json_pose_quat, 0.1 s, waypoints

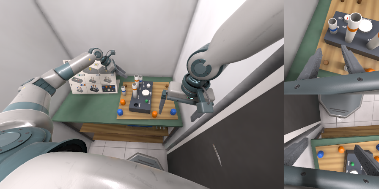R 353 -73 328, 0 0 -100, 0 100 0, 128. L 693 320 198, 35 -49 -80, -82 -58 0, 54. Camera 129 23 707, 61 16 -78, 26 -97 0
{"right": {"position": [0.353, -0.073, 0.328], "rotation": [0.002, 0.000, -1.000, 0.000], "gripper": 0.128}, "left": {"position": [0.693, 0.320, 0.198], "rotation": [0.144, 0.842, -0.438, 0.281], "gripper": 0.054}}

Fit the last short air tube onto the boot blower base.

{"right": {"position": [0.353, -0.074, 0.327], "rotation": [0.001, 0.000, -1.000, 0.000]}, "left": {"position": [0.625, 0.335, 0.162], "rotation": [0.130, 0.862, -0.402, 0.280]}}
